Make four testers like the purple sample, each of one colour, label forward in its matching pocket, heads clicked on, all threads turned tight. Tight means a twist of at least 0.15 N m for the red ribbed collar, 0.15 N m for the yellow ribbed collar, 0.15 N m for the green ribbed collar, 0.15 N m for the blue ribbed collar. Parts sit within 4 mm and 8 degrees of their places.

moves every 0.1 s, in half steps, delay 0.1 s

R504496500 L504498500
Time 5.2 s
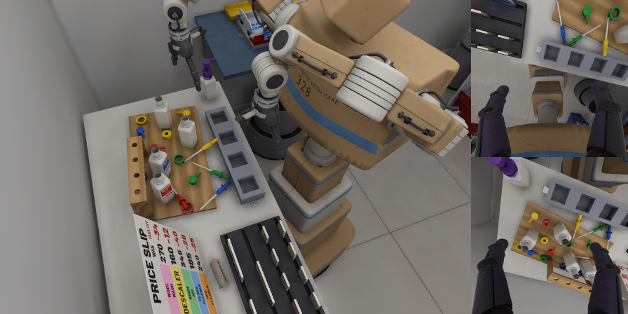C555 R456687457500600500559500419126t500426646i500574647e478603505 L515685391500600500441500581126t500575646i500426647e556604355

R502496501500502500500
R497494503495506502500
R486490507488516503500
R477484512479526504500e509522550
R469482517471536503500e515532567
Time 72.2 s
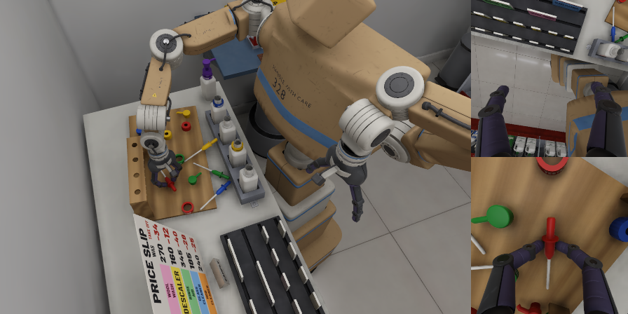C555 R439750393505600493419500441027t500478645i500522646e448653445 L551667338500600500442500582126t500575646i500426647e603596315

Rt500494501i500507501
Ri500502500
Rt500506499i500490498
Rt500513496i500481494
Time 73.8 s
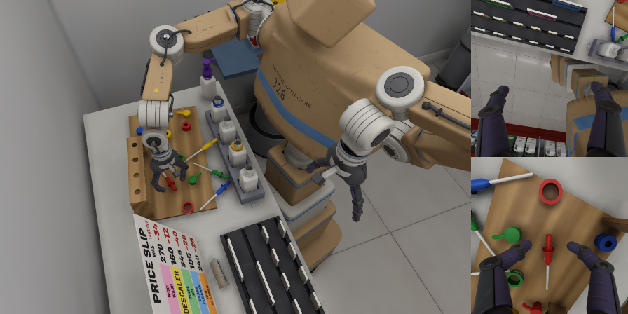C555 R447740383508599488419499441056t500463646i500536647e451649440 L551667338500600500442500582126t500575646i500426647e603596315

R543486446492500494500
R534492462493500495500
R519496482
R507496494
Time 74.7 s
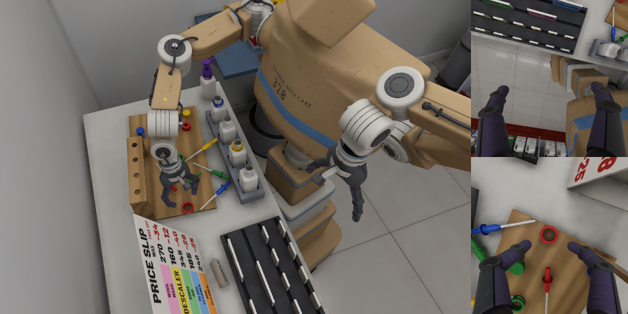C555 R455738371512598483419500441057t500463646i500537647e455651434 L551667338500600500442500582126t500575646i500426647e603596315

R506536496e514520487
R508548497497500501500t500505500i500495500e512528488
R507540499t500505500i500495500
R504526500t500505500i500495500
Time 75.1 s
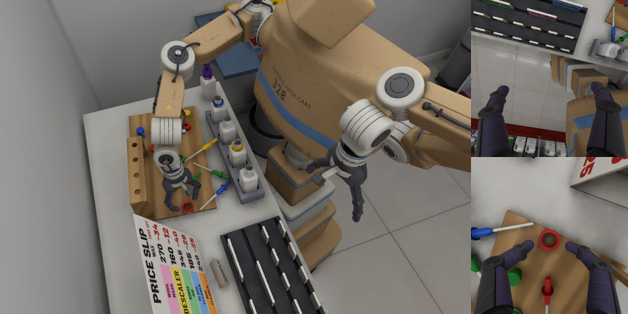C555 R457748370512598483419500441046t500469646i500532647e457656432 L551667338500600500442500582126t500575646i500426647e603596315

R502512501500500500500t500505500i500495500
Rt500505500i500495500
Rt500505500i500495500
Rt500505500i500495500
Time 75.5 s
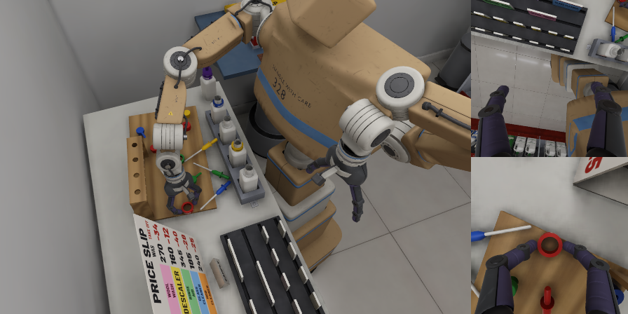C555 R457749369512598483419500441036t500475646i500527647e458657431 L551667338500600500442500582126t500575646i500426647e603596315

Rt500503499i500494498
Rt500508497i500485495
Rt500513495i500477492
Rt500515495
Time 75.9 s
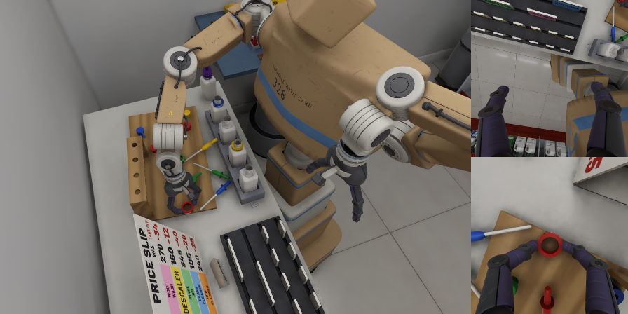C555 R457750370512598483419500441033t500476646i500525646e458657431 L551667338500600500442500582126t500575646i500426647e603596315

R503494503t500512496i500482495
R503480503t500507498i500491498
R505458504500498500500
R519428511500490500500i500490498
R536404518500480500500
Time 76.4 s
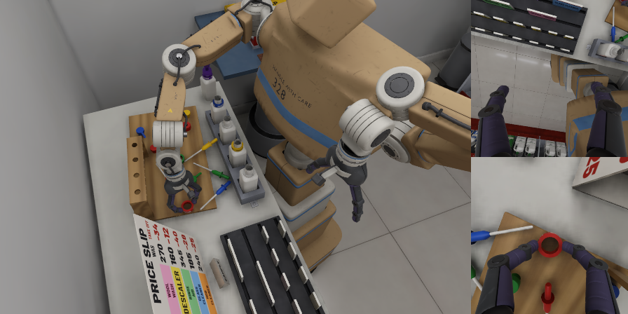C555 R458744370512598483420500440034t500475646i500526646e456652433 L551667338500600500442500582126t500575646i500426647e603596315

R552394525502470501500i500488497e489426515
R567394531502464501500t500509498i500486496e500422511
R579396534502460501500t500511497i500483495
R586406537503456499500t500512496i500481494
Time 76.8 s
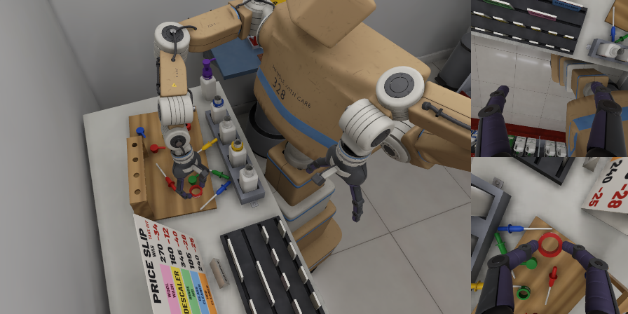C555 R470722374514598486435498424034t500476646i500526646e454636437 L551667338500600500442500582126t500575646i500426647e603596315

R599428543503452499500t500514495i500479493
R608456547502452496500t500515495i500477492
R612486548502456496500
R607508546502460496500e516504478
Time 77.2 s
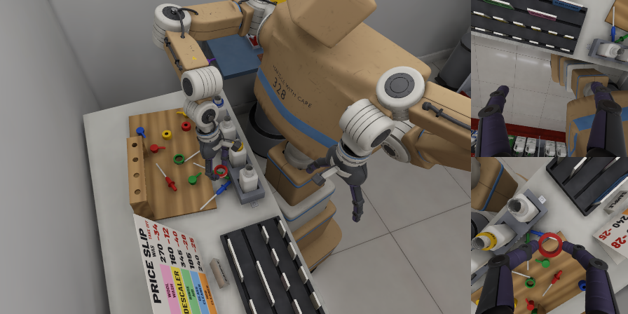C555 R491709383518598492464499407033t500476646i500526646e456630436 L551667338500600500442500582126t500575646i500426647e603596315

R581516535499470497500e515506480
R550512521499482497500
R525506513t500512496i500480494
R508500506501498498500t500507498i500487497
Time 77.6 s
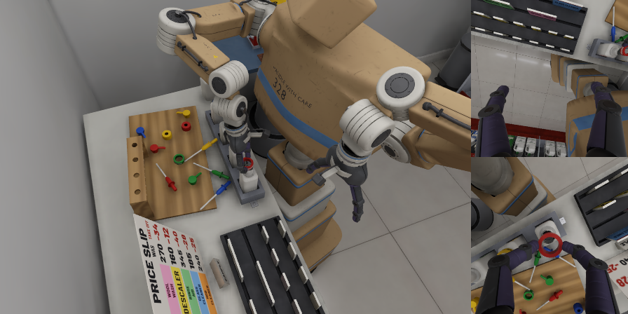C555 R506712389520598495483499402033t500476646i500526646e459631433 L551667338500600500442500582126t500575646i500426647e602596315

Rt500506498i500490497
hold
R501500503
R501508503
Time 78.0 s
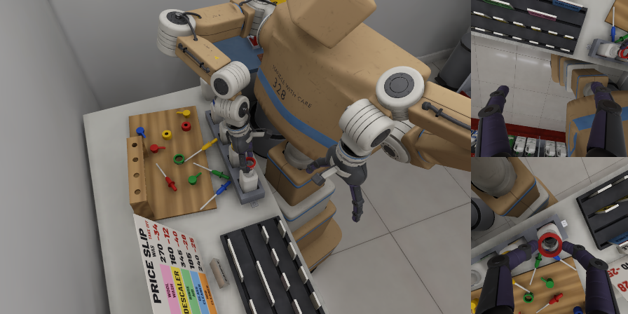C555 R506712389521598496483499401034t500475646i500526646e459631433 L551667338500600500442500582126t500575646i500426647e603596315

R501518503
R501532503
R503540503
R501534503
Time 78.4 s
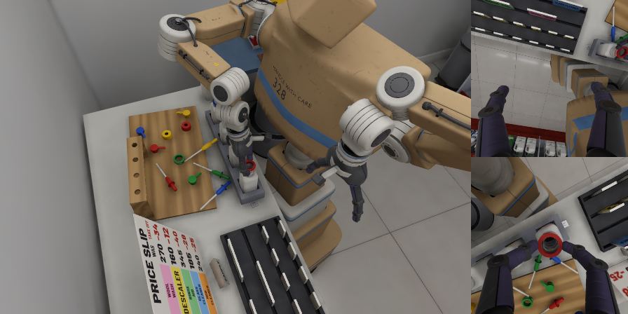C555 R507719389521598496483499401034t500475646i500526646e459636431 L551667338500600500442500582126t500575646i500426647e603596315

R500524504t500505499i500492498
R500514504t500502500i500497500
R501508503t500499500i500501500
Rt500497500i500503500
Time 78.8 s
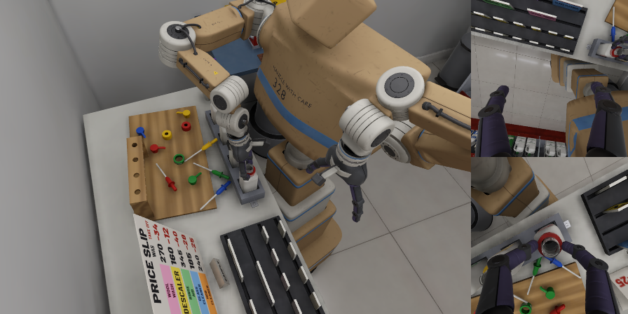C555 R507723389521598496483499401036t500474646i500527647e458639431 L551667338500600500442500582126t500575646i500426647e603596315

R501500503t500495500i500505500
Rt500491500i500508500
Rt500493500i500506500
Rt500496500i500503500
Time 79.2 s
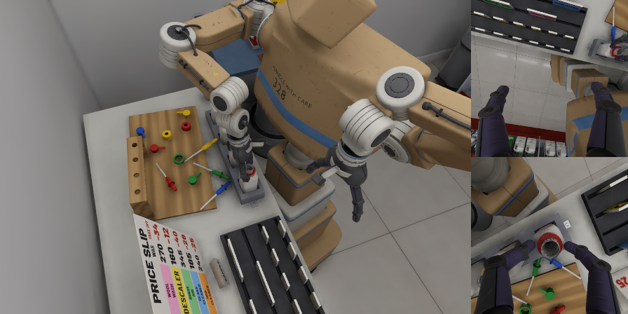C555 R507723389521598496483499401050t500466646i500533647e458639431 L551667338500600500442500582126t500575646i500426647e603596315

R498494504
R496482505
R493466506
R481442505500502500500
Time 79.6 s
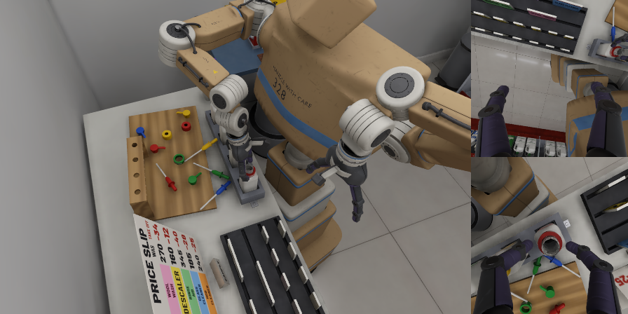C555 R506720389521598495483499401052t500466646i500534647e458637432 L551667338500600500442500582126t500575646i500426647e603596315

R465430505502506501500t500506500i500494500
R436444503505518504500t500501500i500498500
R409470500508528508500t500506499i500490498e487470529
R390496498509534508500t500505500i500495500e492472525
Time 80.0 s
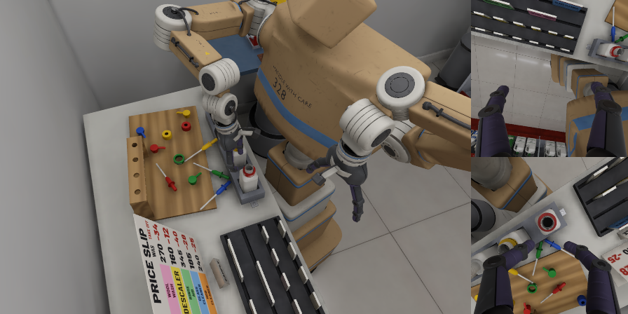C555 R489709389517598496468502405041t500470646i500528646e455629438 L551667338500600500442500582126t500575646i500426647e602596315

R386516497509538510500e496484515
R389534496506540511500t500504501i500497501e494510504
R395550496506540511500t500502500i500497500e493528495
R402566499506540511500t500508498i500488497
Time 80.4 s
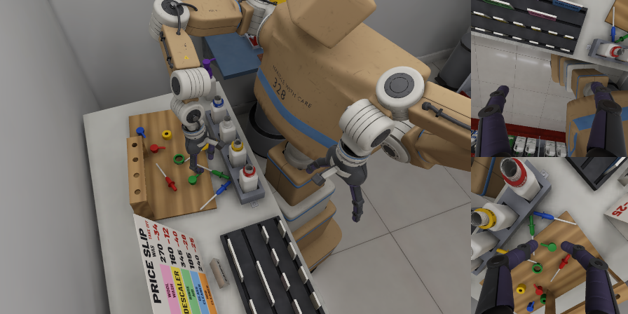C555 R468716388511599498444504417033t500475646i500525647e454629440 L551667338500600500442500582126t500575646i500426647e603596315

R409574498505538513500t500504499i500496499
R416576499503536512500t500509498i500489497
R426572499502532512500t500497501i500504502
R447554501501524509500i500505502
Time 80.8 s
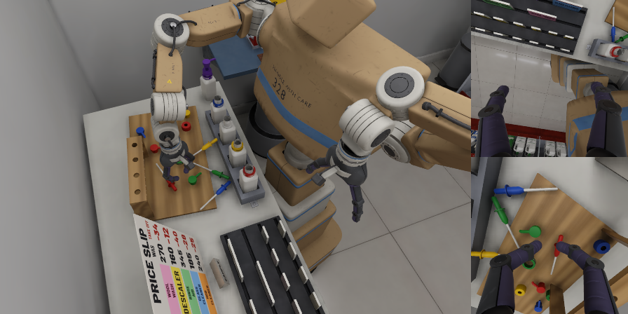C555 R449732387503600500424502435018t500482645i500516645e453640437 L551667338500600500442500582126t500575646i500426647e603596315

R466534503499516506500
R486516503500508504500
hold
hold
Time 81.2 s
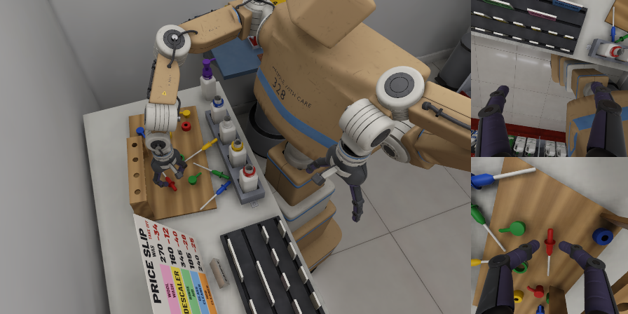C555 R444737387500600501419501441030t500476646i500523647e454644435 L551667338500600500442500582126t500575646i500426647e603596315

hold
hold
R499508502
R500520500t500504500i500495500
R500538500
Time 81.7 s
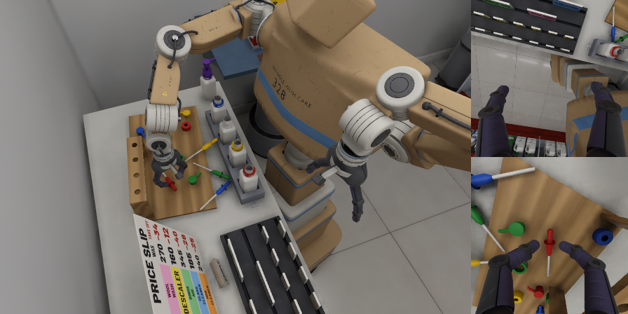C555 R444738387500600501419500441030t500476646i500523647e455646435 L551667338500600500442500582126t500575646i500426647e603596315

R502548501497500501500t500505500i500494500
R501542503t500504500i500494500
R500528504t500504500i500494500
R502512505500500500500t500504500i500494500
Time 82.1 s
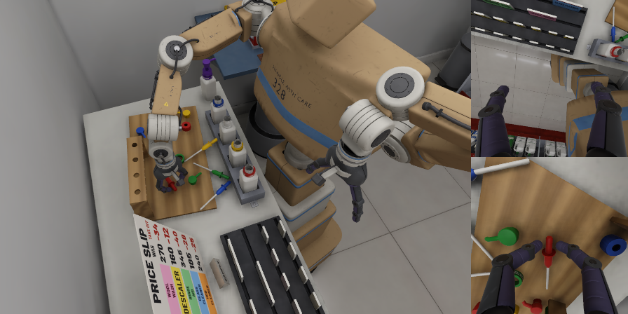C555 R444748386500600500419500441016t500483646i500515647e455652434 L551667338500600500442500582126t500575646i500426647e603596315

R501500503t500504500i500494500
Rt500504500i500494500
Rt500502500i500497499
Rt500505498i500491496
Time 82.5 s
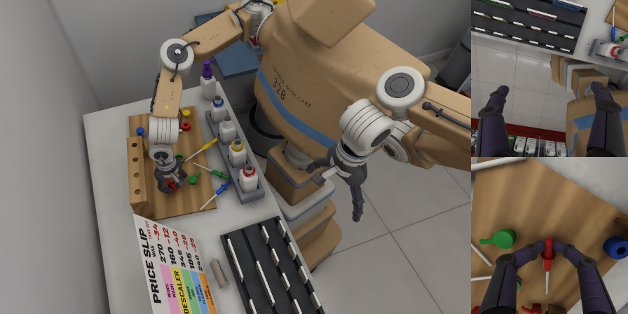C555 R444749386500600500419500441009t500486646i500511648e456653433 L551667338500600500442500582126t500575646i500426647e603596315

Rt500511495i500483491
Rt500515493i500478488
Ri500479489
R501494503
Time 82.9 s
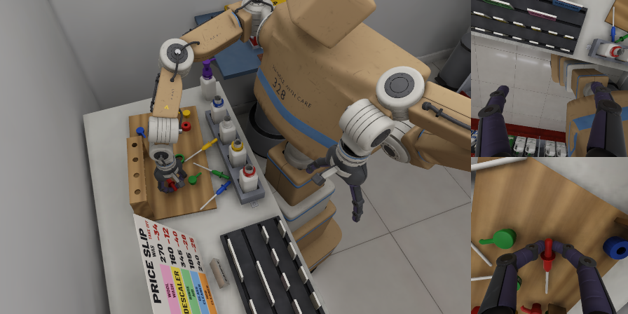C555 R444749386500600500419500441006t500487646i500509646e455653433 L551667338500600500442500582126t500575646i500426647e603596315

R503480503i500479490
R505458504499498497500
R513424506497494486500
R526400505494486473500
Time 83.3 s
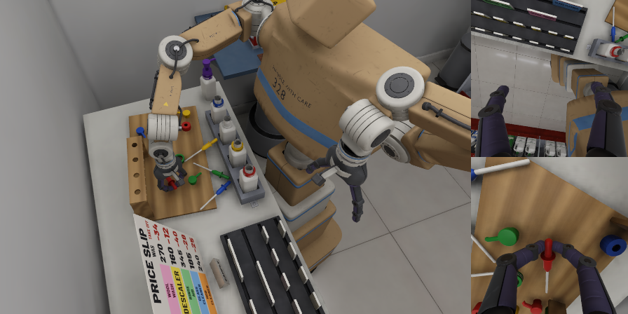C555 R445743386502600499420501440006t500487645i500509646e454647436 L551667338500600500442500582126t500575646i500426647e603596315

R539384506491480461500
R549376508486474451500
R551378507484474447500e499446517
R552380505480474446500e508450508
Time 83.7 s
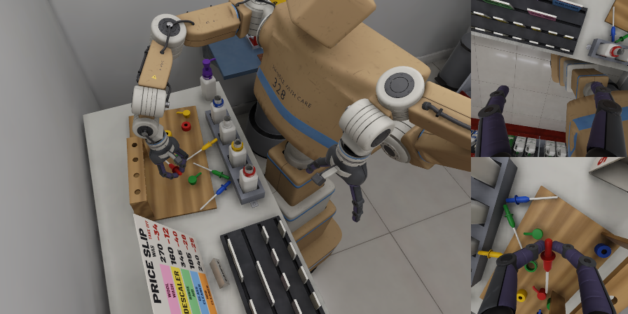C555 R455715387536593493436519426006t500487645i500509646e451635442 L551667338500600500442500582126t500575646i500426647e603596315

R554378506477474447500e508458506
R558380507475476446500e507468505
R569386508470476443500e496484515
R580404506466478442500e482512527
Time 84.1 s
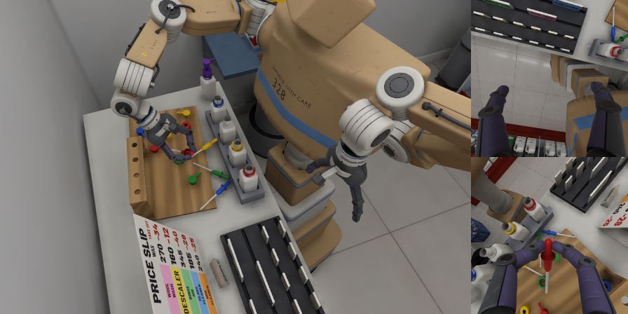C555 R466692387566574488456524414006t500487645i500509646e451628446 L551667338500600500442500582126t500575646i500426647e603596315

R602434507462478436500
R618462509459482434500
R620492510460488441500
R610514508464492452500
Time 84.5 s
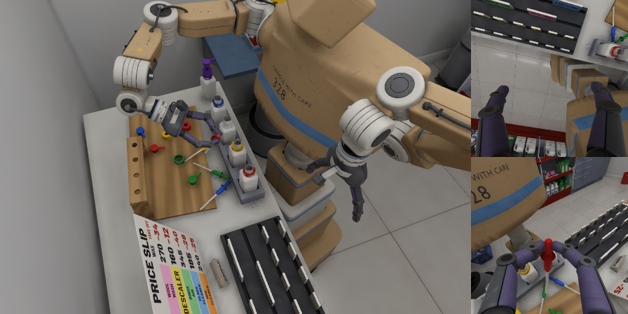C555 R489679388592535484478513403006t500487645i500509646e443650455 L551667338500600500442500582126t500575646i500426647e603596315

R589518506473496462500
R558512503482500475500
R530506502
R509502504498500495500
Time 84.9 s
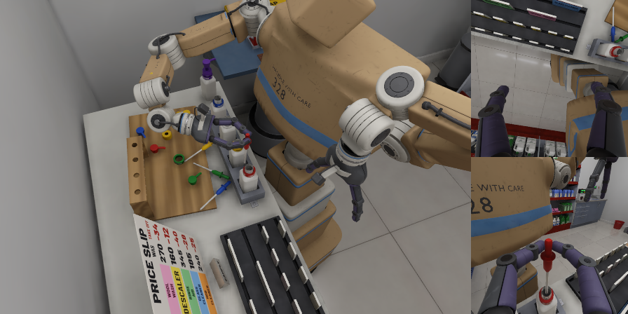C555 R505682388598510483482500402006t500487645i500509646e445670459 L551667338500600500442500582126t500575646i500426647e603596315

R503500503499500497500
hold
R503500503
R505512504
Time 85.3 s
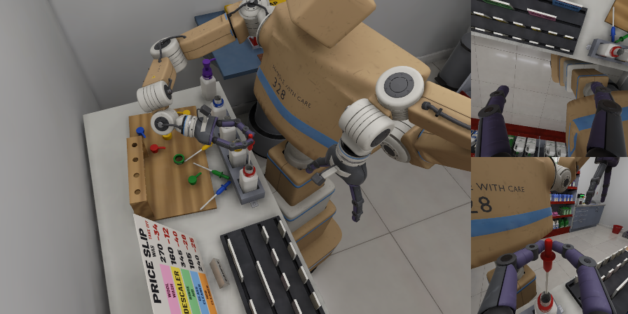C555 R505682388598509482482500402006t500487645i500509646e445670459 L551667338500600500442500582126t500575646i500426647e603596315

R506530502
R504554502
R501574503
R501582503
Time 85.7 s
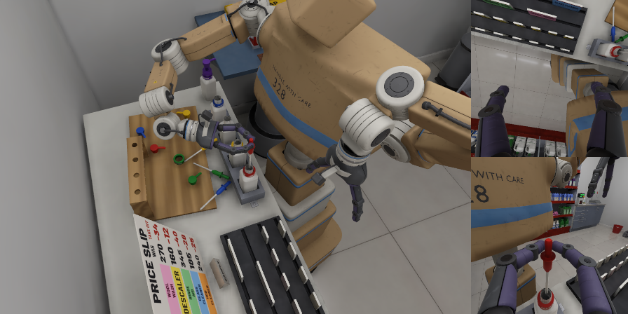C555 R506692388598509482482500402006t500487645i500509646e447673457 L551667338500600500442500582126t500575646i500426647e603596315

R501578503
R503568503t500515493i500480490
R503558503
R501544503
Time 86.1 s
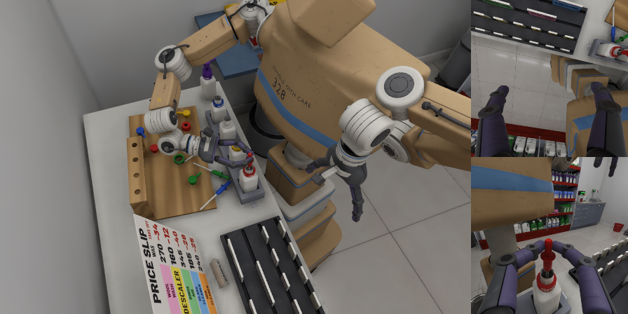C555 R506709388598508483483500402006t500487645i500509646e449676453 L551667338500600500442500582126t500575646i500426647e603596315

R501534503t500511495i500484493
R501520503t500504499i500495498
R503510503t500499500i500501500
Rt500497500i500503500
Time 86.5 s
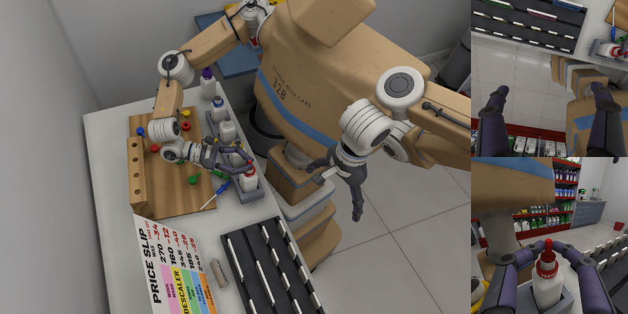C555 R506715388598509483483500402007t500486646i500510646e451677451 L551667338500600500442500582126t500575646i500426647e603596315

Rt500495500i500504500
Rt500491500i500511500
Rt500494500i500509500
Rt500497500
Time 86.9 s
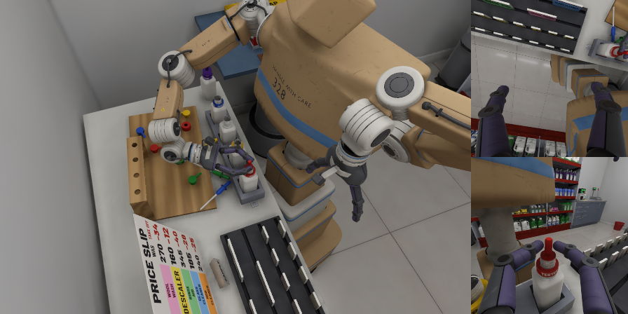C555 R506715388598509482482500402021t500479646i500517647e451677451 L551667338500600500442500582126t500575646i500426647e603596315

R498496504
R482494505
R463492515498500506500t500499500i500502500
R441486540492498525500e465444535
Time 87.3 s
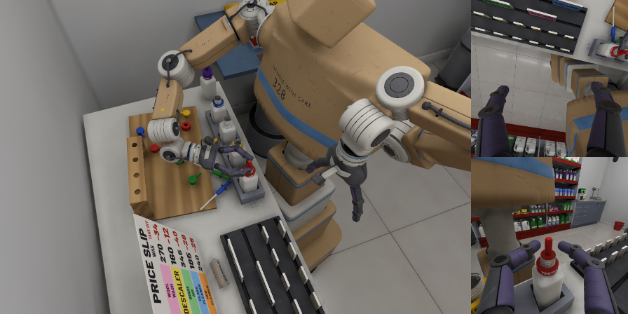C555 R502715389598510482482499402027t500478646i500521647e450674451 L551667338500600500442500582126t500575646i500426647e603596315

R426482571484494548500e449418572
R428484597474488570500t500499500e447398599
R436494614471480588500
R447522612472472595500
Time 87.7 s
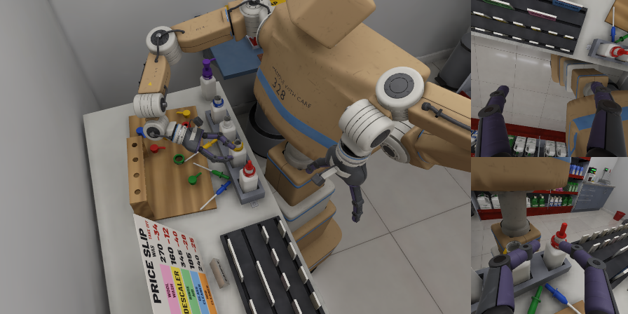C555 R487714407584551484495477403029t500477646i500523647e440655472 L551667339500600500442500582126t500575646i500426647e603596315

R450548607475464598500
R455566594484460593500
R461568581492460584500
R472554560496468564500
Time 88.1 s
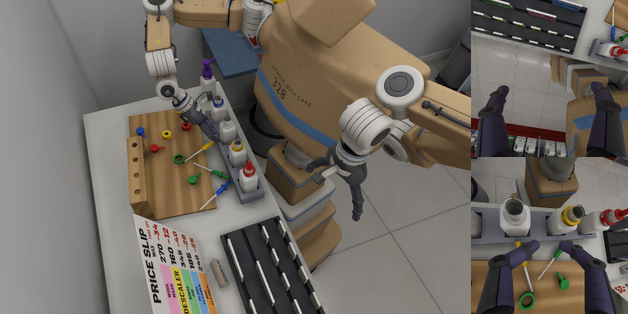C555 R477726426544589490534473410030t500476646i500523647e439645485 L551667339500600500442500582126t500575646i500426647e603596315

R484534537499480539500
R494516519500490520500
hold
hold
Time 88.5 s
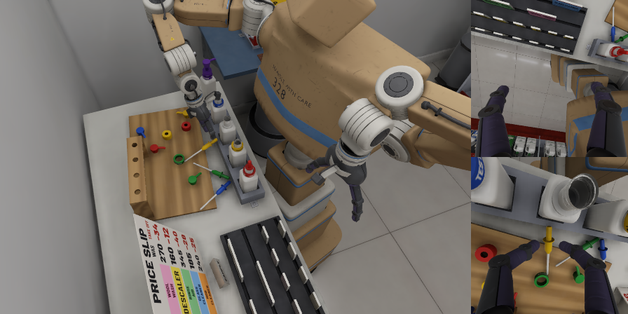C555 R473733433521597493551483416030t500476646i500523647e439645484 L551667339500600500442500582126t500575646i500426647e602596315

hold
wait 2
R503498499
hold
R503498499
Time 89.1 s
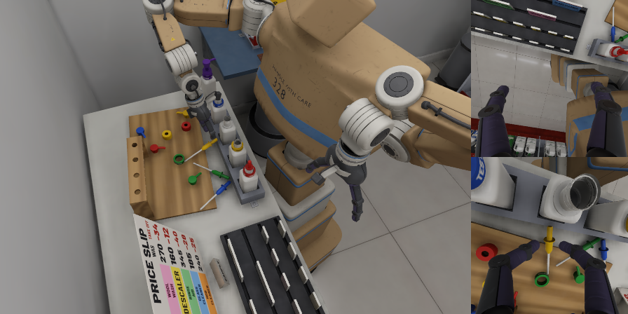C555 R473733433521598493551483416030t500476646i500523647e439645484 L551667339500600500442500582126t500575646i500426647e603596315

hold
hold
R504508502
R506520501t500504500i500495500
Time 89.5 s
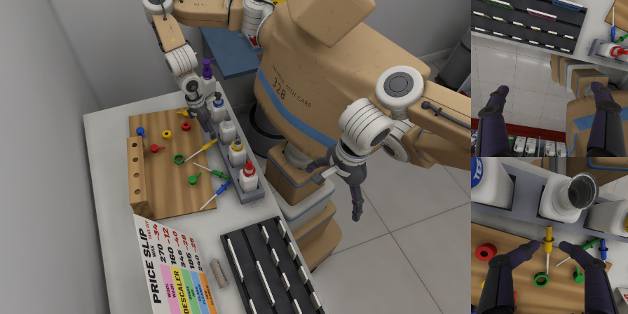C555 R473734433521598493551483416030t500476646i500523647e439646483 L551667339500600500442500582126t500575646i500426647e603596315

R509536499
R512546498t500504500i500495500
R509540499t500504500i500495500
R507526499t500504500i500495500
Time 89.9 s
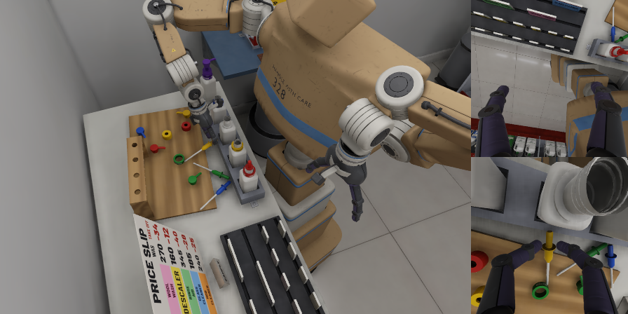C555 R474742432521597493551483416020t500481646i500518647e439652481 L551667339500600500442500582126t500575646i500426647e603596315

R506512501499500502500t500504500i500495500
Rt500504500i500495500
Rt500504500i500495500
Rt500504500i500495500
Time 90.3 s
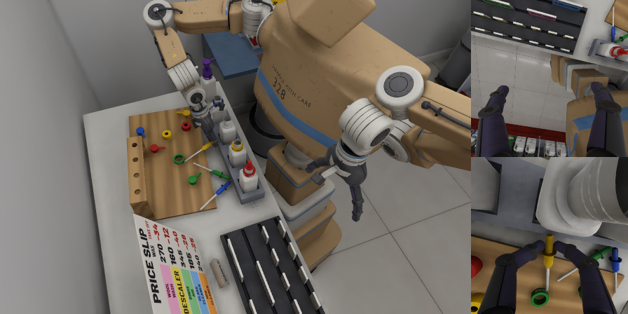C555 R475744432521598493551483416009t500486646i500512647e439654480 L551667339500600500442500582126t500575646i500426647e603596315

Rt500502499i500496498
Rt500507497i500488495
Rt500512494i500480490
Rt500514493i500479489
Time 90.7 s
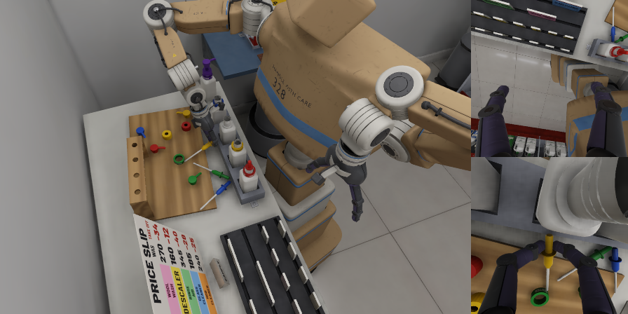C555 R475744432521598493551483416007t500487645i500510646e439654480 L551667339500600500442500582126t500575646i500426647e603596315

R501496503t500515493i500479489
R501482503t500514494e499480497
R502460501501502498500e498468499
R504430495500504489500
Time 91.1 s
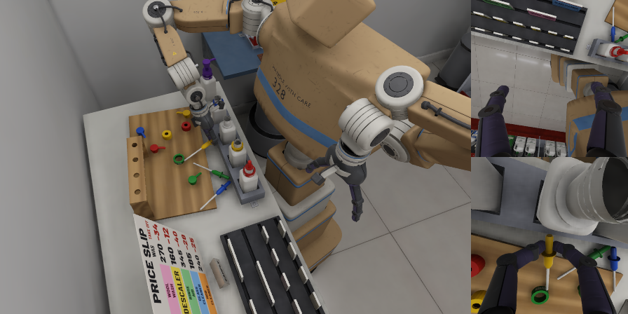C555 R475739432522597493550483415006t500488645i500510646e439650481 L551667339500600500442500582126t500575646i500426647e603596315

R508404492502510479500
R514390488507518459500
R519384482511524439500
R521378476515528426500
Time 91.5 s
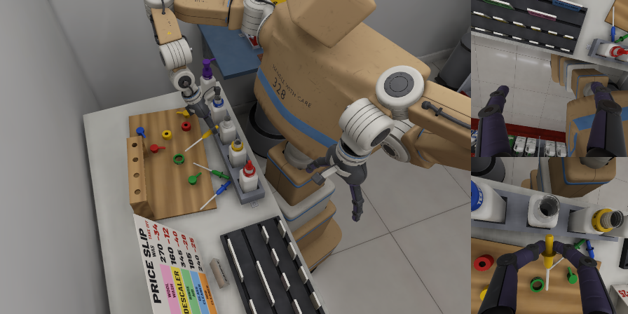C555 R478719429546589493534475409006t500488645i500510646e440642487 L551667339500600500442500582126t500575646i500426647e603596315

R524380475518528423500
R531384470522524423500e498502475
R540390463527522418500e495518465
R553412453529518417500
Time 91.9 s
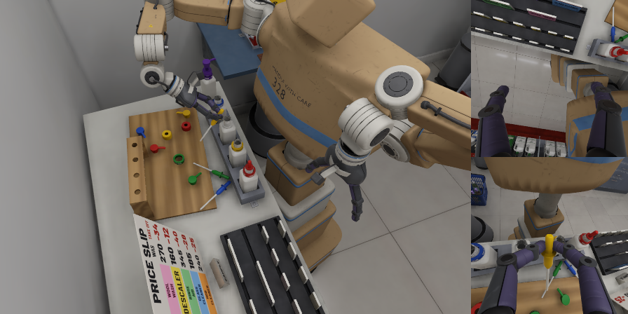C555 R485693423585552492503480402006t500488645i500510646e440642484 L551667339500600500442500582126t500575646i500426647e603596315

R562438448530512419500
R554466456523506440500
R539488469514504462500
R522498485
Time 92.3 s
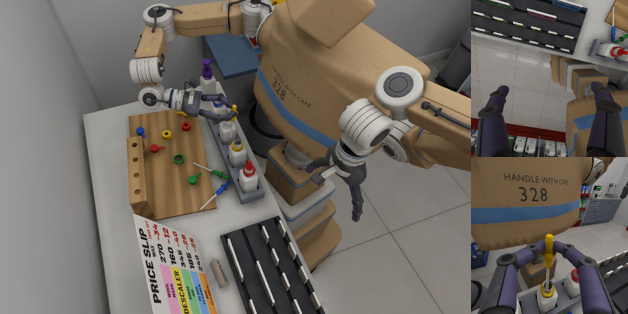C555 R496684414599513493493499400006t500488645i500510646e440658477 L551667338500600500442500582126t500575646i500426647e603596315

R508500497501502494500
hold
hold
R504512502
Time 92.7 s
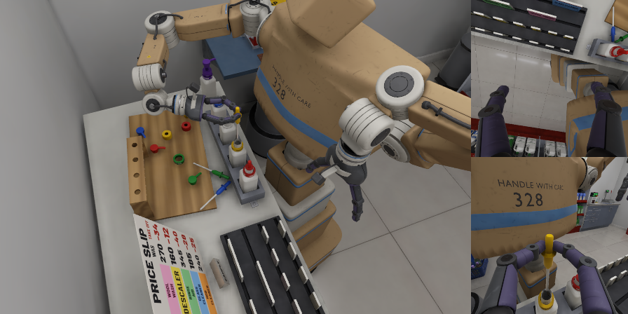C555 R497684413599511492492500400006t500488645i500510646e440660476 L551667339500600500442500582126t500575646i500426647e603596315

R506530502
R506554502501500498500
R504574502
R501584503
